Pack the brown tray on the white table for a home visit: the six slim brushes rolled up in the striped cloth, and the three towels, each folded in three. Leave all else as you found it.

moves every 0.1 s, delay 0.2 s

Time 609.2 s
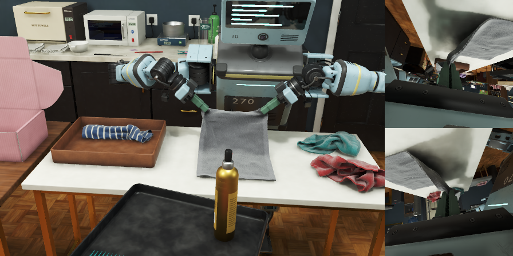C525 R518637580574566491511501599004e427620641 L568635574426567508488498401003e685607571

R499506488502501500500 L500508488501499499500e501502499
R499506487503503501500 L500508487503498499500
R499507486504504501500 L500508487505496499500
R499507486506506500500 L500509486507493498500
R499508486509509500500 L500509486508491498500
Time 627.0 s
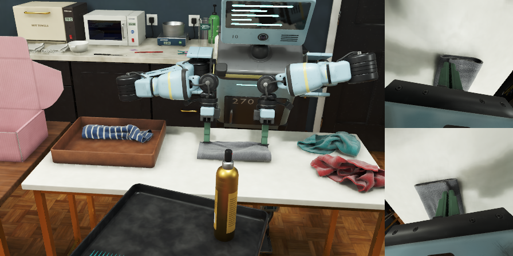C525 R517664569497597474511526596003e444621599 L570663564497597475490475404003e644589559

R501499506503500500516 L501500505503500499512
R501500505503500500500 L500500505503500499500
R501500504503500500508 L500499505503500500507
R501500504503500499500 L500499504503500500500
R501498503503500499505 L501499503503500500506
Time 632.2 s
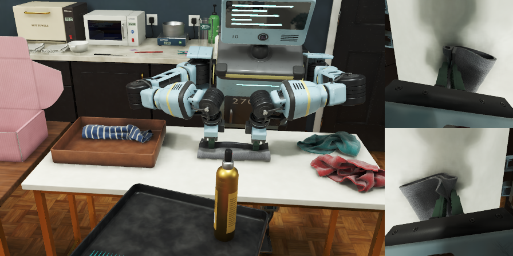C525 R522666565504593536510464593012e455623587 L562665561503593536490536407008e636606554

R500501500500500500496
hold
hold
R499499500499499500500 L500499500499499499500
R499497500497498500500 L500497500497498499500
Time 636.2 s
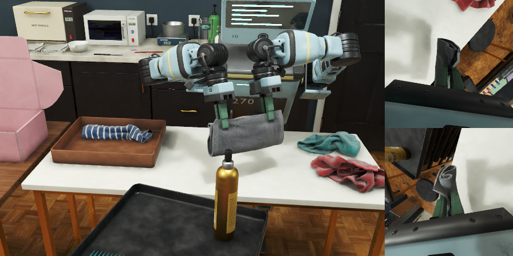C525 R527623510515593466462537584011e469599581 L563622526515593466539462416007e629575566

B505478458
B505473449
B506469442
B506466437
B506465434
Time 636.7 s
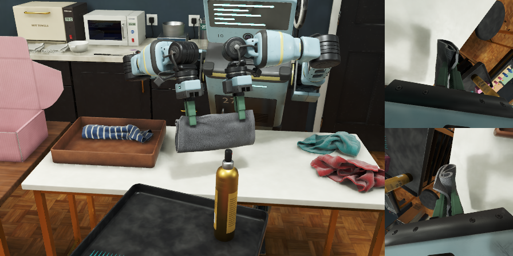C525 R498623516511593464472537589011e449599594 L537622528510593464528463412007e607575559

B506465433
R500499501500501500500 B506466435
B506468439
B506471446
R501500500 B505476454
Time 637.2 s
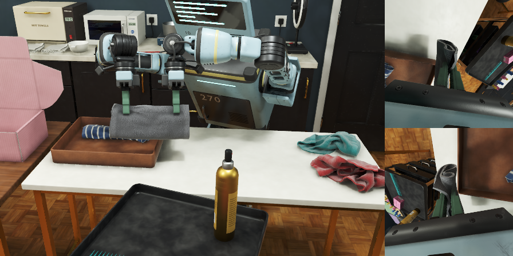C525 R445623539502593463495538593011e417599627 L485622541502593462506462408007e562575554

B503482465
B502488476
B501494489
hold
hold
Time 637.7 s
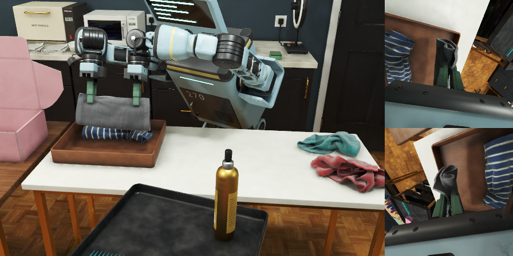C525 R415623561496593463510538592011e401599651 L455622557496593462491462408007e532575557

hold
L499500500500501499500
L499500500
hold
hold
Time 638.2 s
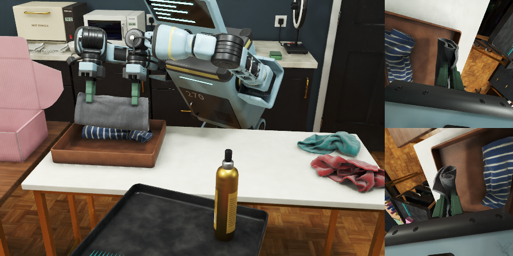C525 R415623561496593463510537592011e400599652 L454622557496593462491462408007e532575558

hold
hold
hold
hold
hold
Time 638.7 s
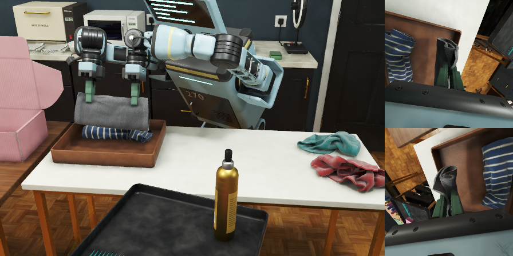C525 R414623561496593463510537592011e400599652 L454622557496593463490462408007e531575558

hold
hold
hold
hold
R500502498 L500502498
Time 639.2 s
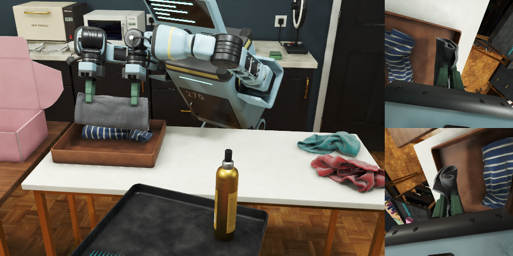C525 R414623561496593463510537592011e400599652 L454622557496593463490462408007e531575558

R500505496 L500505496
R499509493 L499509493
R499512490 L499512490
R499515487 L499515487
R498517485 L499518486
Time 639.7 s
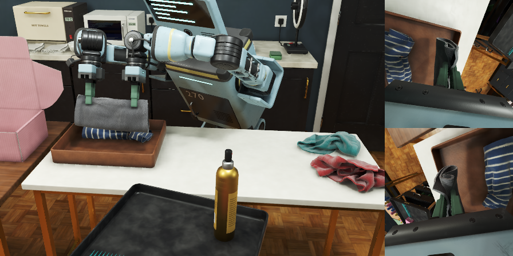C525 R414625560496593463510537592011e401600651 L454624555496593463490462408007e531577557

R498518485 L499518485
R498518486 L499518485
R498517487 L499517487
R499517488 L499517489e500507496
R499516492 L499516492e501505497
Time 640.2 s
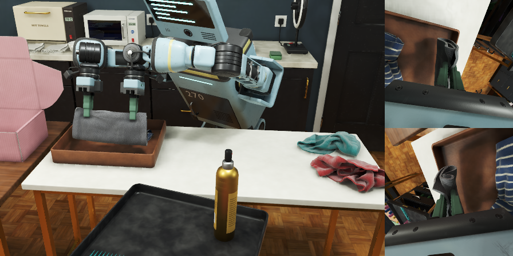C525 R414634552496593463510537592011e403604645 L453633548496593463490462408007e531582553

R499514495 L500515495
R499513499 L500513500
R500513502 L500512502
R500511505501500500500 L501512505501501499500
R501511507 L501512507
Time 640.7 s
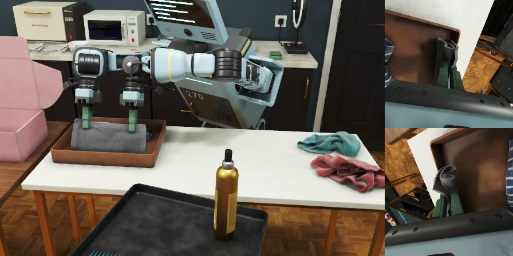C525 R413642548496593463510537592011e404609643 L453641544496593463490462408007e531586551

R501511509502500500500 L501511509502500500500
R500511511502501499500e495502506 L501510510502500500500
R501511511502501499500e495501507 L501510511502500500500
R501511512503500500500 L501512512503501499500
R501511512503500500500 L501512512503501499500
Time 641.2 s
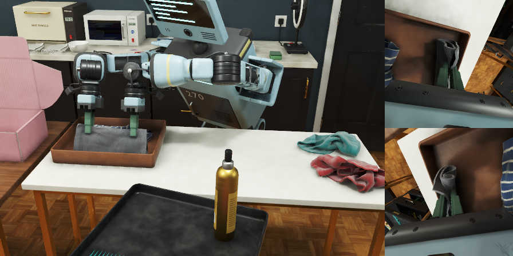C525 R413648552496594465510535593011e401611646 L453647548496594465490465407007e531589550

R501512512503500500500 L501512512503500499500
R501512512503500499500 L501512512504500500500
R501512511504500499500 L501512512504500500500
R501512510504500500500 L502512510504500499500e498503500
R501511510504500500500 L501511510504501499500
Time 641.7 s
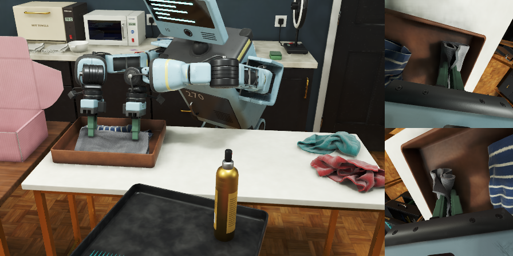C525 R414654559497595470510530595011e399613650 L454654554497595470490470405007e529592550

R501510509504500499500 L501510509504501500500
R501510508504501499500 L501510508505500500500
R500510506504500500500 L501510506504500499500
R500510505504500500500 L501510505504500499500
R500508504504500500500 L500508504504500500500
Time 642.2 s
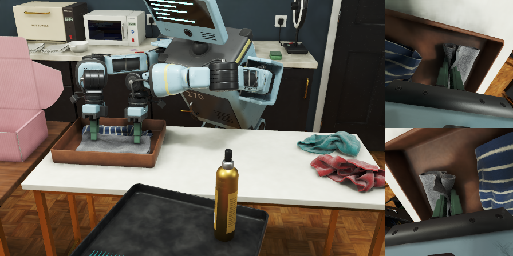C525 R415660564498597477511523597011e398616651 L454659560497597477490477403007e529594549

R500506503503500500500 L500506503503500500500
R500504502502500500497 L501505502
R500504502 L500503502502500500500
R500502501501500500500 L500502501
hold
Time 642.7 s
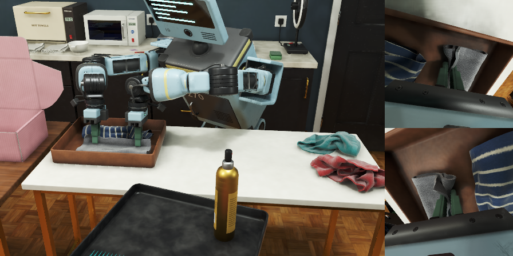C525 R415664566498598482510518598010e398617650 L455663562498598482490482402007e529597548

hold
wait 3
R500500501501500500500 L500501500501500500503
R500501502502500500512 L500501501502500499515
R500501503503500499500 L501501503503500499500
R500501504504500499517 L500500505504500500506
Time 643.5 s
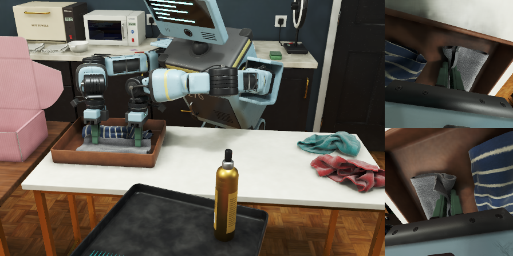C525 R415665566498599483510517598010e398617650 L455664562498599483490483402011e529598548

R501500505505500500500 L500500505504500500500
R501499505505500500503 L500500505504500500503
R501498504504500500500 L501499505504500499500
R501497505503500499500 L501497505504500499500
R500496505502500499500 L500495505503500500500
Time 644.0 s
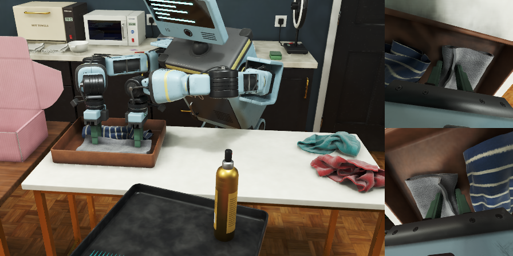C525 R415665568499600490510510599030e399617649 L455664564499599490490490401031e529599547

R500494505502500500500 L500494505502500500497
R501493504 L501493505
R501492504 L501493505
R500492506e498491504 L500492505
R501491506e497493507 L500490506
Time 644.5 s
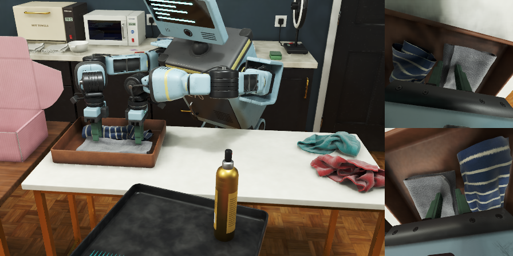C525 R416662571499600494510506599030e399615649 L455661567499600495490495401028e529599547

R500490506499500500500e497495506 L500489506499500500500e499490504
R500489505 L501489505499500500503
R500484504498500500500 L500485504498500501500
R501481503498500500500 L500481503498500501500
R501477503498500500500 L500476502498500500500
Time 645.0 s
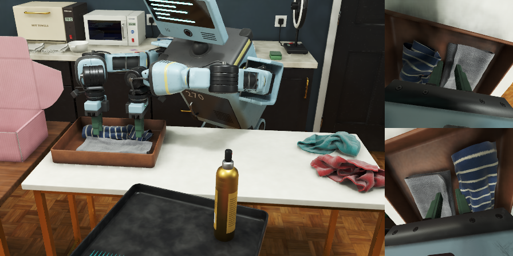C525 R416657574499600494510506599030e398612652 L456656570499600493489493401028e529595548

R500475502497500500500 L500475501497500500500
R500473501497500501500 L500473501497500500500
R500474501497500501500 L500474502497500500500e500483508
R501479501498500500500 L500479501
R500486501 L500485501499500500500
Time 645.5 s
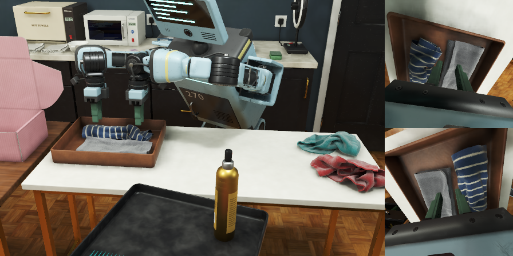C525 R416645575499599489510511599030e397607654 L456644571499599489489489401031e529589551

R500493500499500500500 L500493500499500500500
hold
hold
hold
B499502503
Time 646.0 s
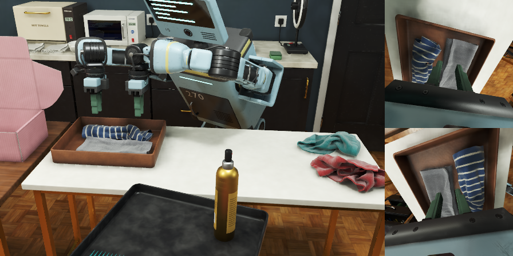C525 R416638575498599486510514599030e398604655 L456637571498599486489486402031e530585553

B497506513
B494512526
B491519540
B488525551
B485529560
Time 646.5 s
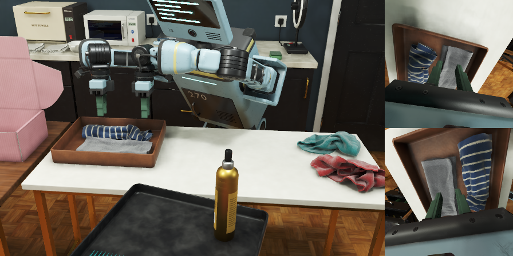C525 R425638569499599486505514599030e401604649 L464637566499599486495486401031e537585552

B484531566
B483533570
B482533571
B483532568
B485530563
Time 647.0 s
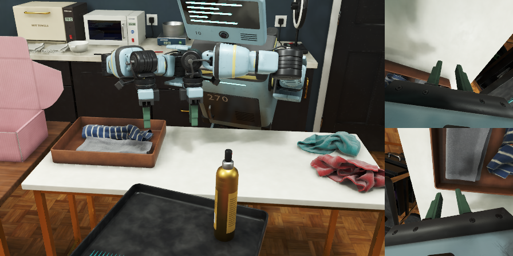C525 R471638543503599486481514597030e427604617 L510637550502599486518486403031e581585554

B487526555
B489521546
B492516534
B495509520
hold
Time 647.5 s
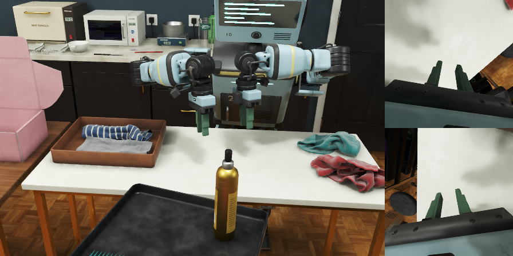C525 R515638531505599487461514591030e458604593 L552637546505599487538486409031e623585565

hold
hold
hold
hold
hold
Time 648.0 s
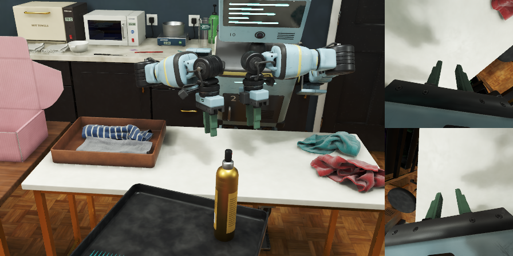C525 R519638530506599487459514590030e463604590 L555637546506599487540486409031e629585568

L500500500
hold
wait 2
R499500502500501500500 L504500500500501500500
R498499504500502500500 L510499501
R498498507500503500500 L517498502500503500500
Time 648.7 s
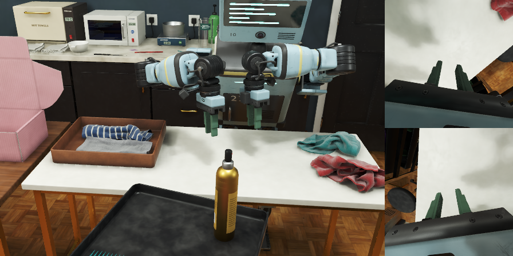C525 R519638530506599487459514590030e463604590 L556637546506599487540486410031e629585568

R497498509500504500500 L524497502501504500500
R495497512500505500500 L532496502501505500500
R494497515500506500500 L538496503501506500503e539499504
R494497517500507500500 L543495503501507500500e543499507
R494496518500508500500 L545495504501508500500e544501509
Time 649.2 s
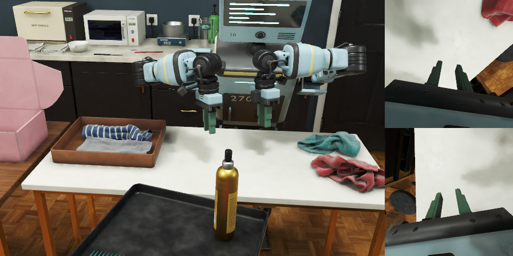C525 R518637534505599487465514593030e460604592 L566636547505599487535486407031e640585568

R494496518500508500500 L545495504501508500500
R493497517499507500500 L544495503501507500503
R493497517499507499500 L544495503501507499500
R493496517500507499500 L545496503501508499500e539506517
R493496518500508500500 L545495504501507500500e539506520
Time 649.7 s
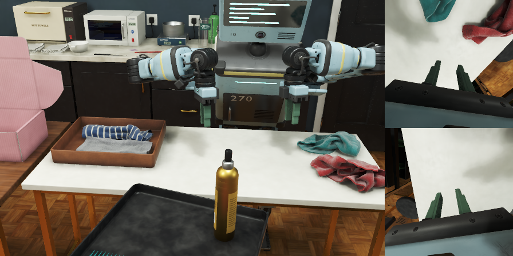C525 R514635544503599485478515596030e454603597 L590633548502599488522488403037e664586573

R494496518500508500500 L545495504501507500504e537509521
R494496517500507500500 L545495503501508500500e536510523
R493497517500507500500 L544495503501508500500
R493496518500507500500 L544495504501507499500
R493496518500508500500 L544495504502507499500
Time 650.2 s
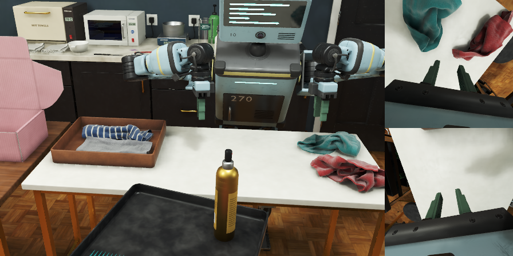C525 R511633553501599483492517598030e449603603 L615630550501599489507489401041e685591583

R493496516500507500500 L543495503501507500500
R494497515500507500500 L541496503501506500504
R495498514500506500500e494497509 L535497503501505499500
R496498511500505500500e495496508 L528497502501505499500
R497499507e496497506 L519497501
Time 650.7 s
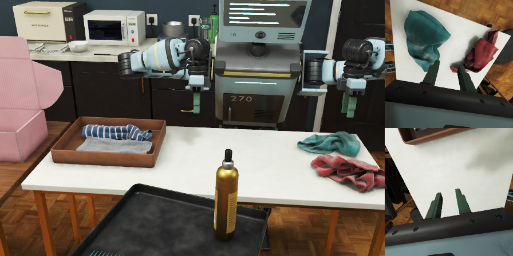C525 R507631562499598483506517598030e445602608 L638628552499600490494490401045e700598596

R498499505501502500500 L512499501500502500500
L506500501
L502500500
hold
R500500500
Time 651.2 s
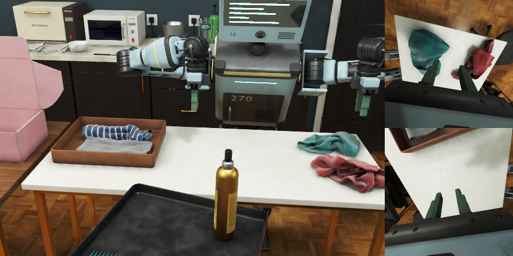C525 R506630566498599483512517598030e443600611 L647627552499600491488491401045e705601602

hold
L501501501501498501500
L502503503502496502500
L504505505504493503500
L505506507506491504500
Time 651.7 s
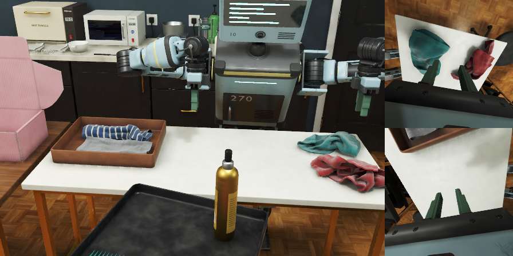C525 R506630566498599483511517598030e443600611 L648627552498600492490492401045e705601602

L507507508507488506500
L508508509508486507500
L508508510508485507500
L508508510508485507500
L507509510509486507500
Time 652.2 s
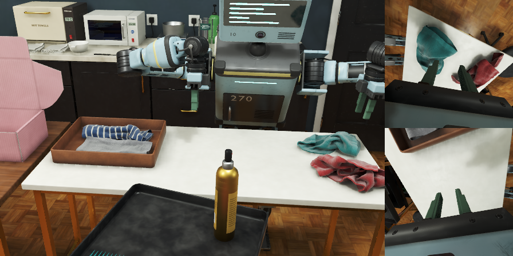C525 R506630566498599483511517598030e443601611 L651630557489599503511504401045e707604605

L507509510509486507500
L508508509508485506500
L508508509508485506500
L507508509508486507500
L507508509509486507500
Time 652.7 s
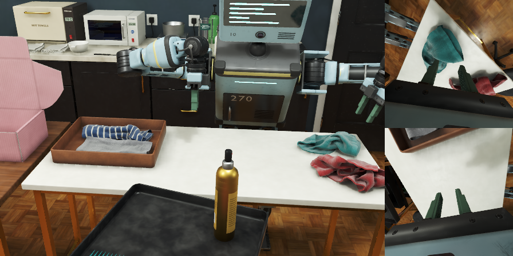C525 R506630566498599483511517598030e443601611 L655635562475596513537522410045e711609612

L508508509509485507500
L508508509508485507500
L507508509508486507500
L507507508508486507500
L507507508509485507500
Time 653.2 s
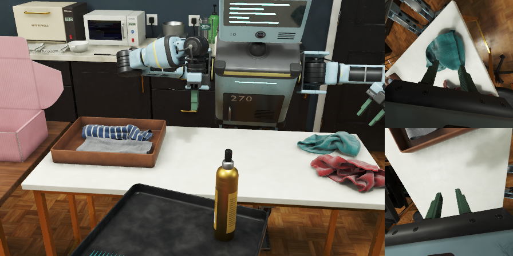C525 R506630566498599483511517598030e443601611 L659639567458589519555542427045e715614621

L508508508509485506500
L508508508508486506500
L508507508508486507500
Re499500500 L508507508508485507500e502511520
L508507508508485507500e502512520
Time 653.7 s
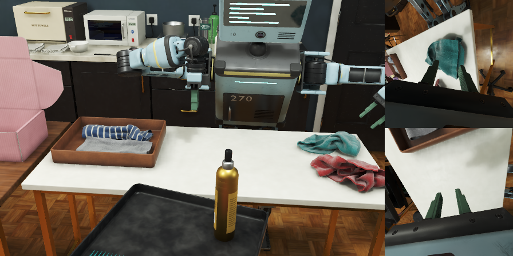C525 R506630566498599483511517598030e443601611 L663643571442579519565559452045e717618631

L507507507508486507500e501509520
L507508507509486506500e500508519
L507507506507487506500
L506505505506489505500
L505504504505492503500
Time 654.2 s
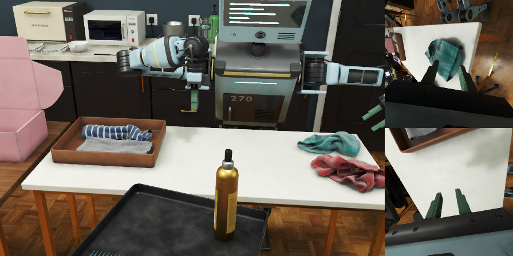C525 R506630566498599483511517598030e443601611 L668647575429569513566572481045e718623642

L503502502503495502500
L501501501
hold
hold
L499502500500501501500
